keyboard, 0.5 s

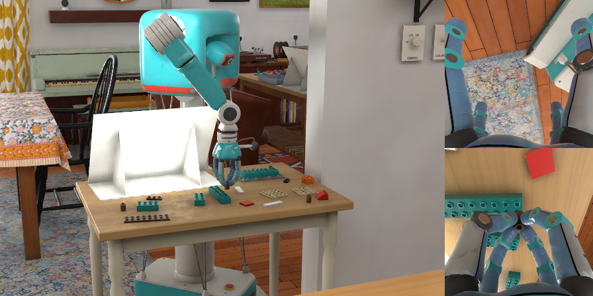R 12 529 1792, 0 100 0, -46 0 -89, 10, tips 0 -11 122, 12 0 123, 0 12 122, -11 0 123. L -97 862 2735, 5 100 -6, 80 -8 -59, 126, tips 0 73 123, 73 0 123, 0 -73 123, -73 0 123. Base. Camera 1339, 0 23 97, 100 0 0

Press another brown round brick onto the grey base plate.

R> d70 r2 w90 x10
